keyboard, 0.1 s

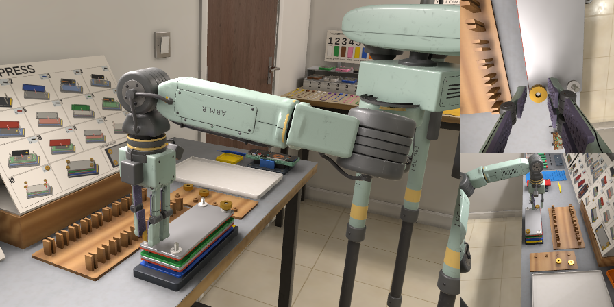R -131 369 695, 0 100 0, 84 0 -54, 31. Base. Camera 1306, 1 31 95, 100 -3 0

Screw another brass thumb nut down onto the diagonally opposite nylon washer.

> q13
